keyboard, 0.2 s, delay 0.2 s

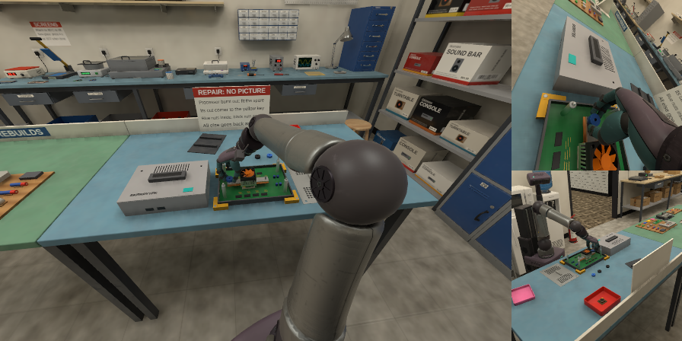R -93 433 524, 0 100 0, -94 0 35, 17, tips 15 31 124, 24 63 125, 7 63 125, -10 43 56, -22 42 51. Base. Head -24 37. Camera 1342, 0 60 80, 100 0 0

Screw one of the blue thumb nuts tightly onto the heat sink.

> a1 e15 x16
